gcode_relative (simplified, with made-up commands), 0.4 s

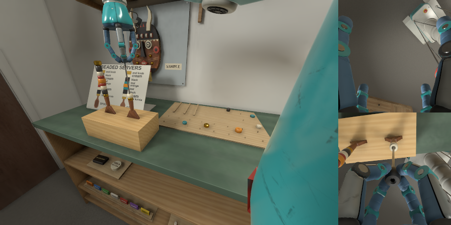R 506 -273 1102, 0 -2 -100, -86 52 -1, 14, tips 0 -16 123, 12 0 124, 0 12 123, -15 0 124. L 455 160 1274, 0 0 -100, 0 -100 0, 126, tips 0 73 123, 73 0 123, 0 -73 123, -73 0 123. Base. Head -49 26. Camera 137 -69 1103, 59 -68 -44, -75 -66 0

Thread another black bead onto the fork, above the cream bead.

T1 G91 G1 X0.4 Y-0.3 Z-38.7 A0.0 B0.0 C0.0 S0.2
T1 M100 (ring) 0.0 -0.5 -1.0
